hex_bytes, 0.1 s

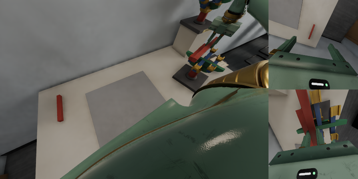R 442 311 493, -1 100 -1, 68 0 -73, 19. L -437 133 129, 0 100 0, -82 0 -57, 110. Base. Head -34 59. Camera 573, 0 85 52, 100 0 0

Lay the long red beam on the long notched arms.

828816854800800800FFF800800800800800800000800800800800800
